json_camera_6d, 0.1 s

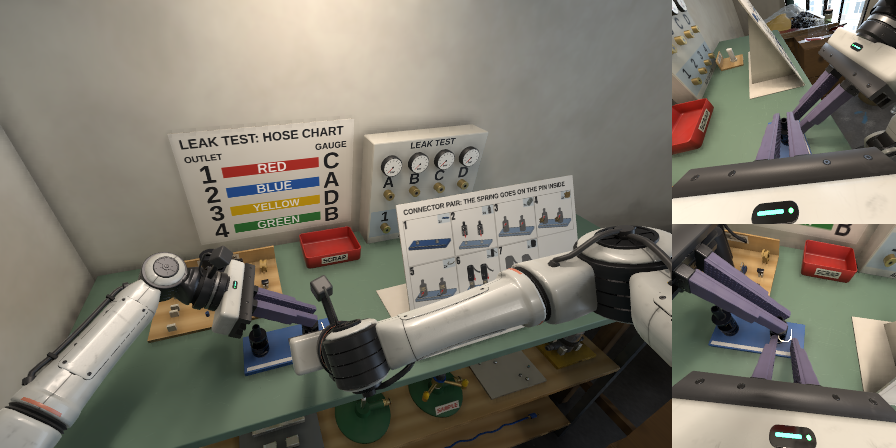R -29 215 593, -20 27 94, 95 -16 25, 24. L -52 172 591, 85 35 40, 16 56 -82, 12. Base. Camera 557, 0 -83 -56
{"right": {"position": [-0.029, 0.215, 0.593], "rotation": [-0.218, -0.950, 0.222, 0.955, -0.161, 0.250], "gripper": 0.024}, "left": {"position": [-0.052, 0.172, 0.591], "rotation": [0.508, -0.755, -0.415, 0.161, 0.556, -0.815], "gripper": 0.012}, "base": [0.000, 0.000, 0.000]}

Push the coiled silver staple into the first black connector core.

{"right": {"position": [-0.030, 0.214, 0.594], "rotation": [-0.218, -0.948, 0.230, 0.955, -0.158, 0.251], "gripper": 0.018}, "left": {"position": [-0.052, 0.172, 0.591], "rotation": [0.508, -0.756, -0.414, 0.160, 0.555, -0.817], "gripper": 0.008}, "base": [0.000, 0.000, 0.000]}
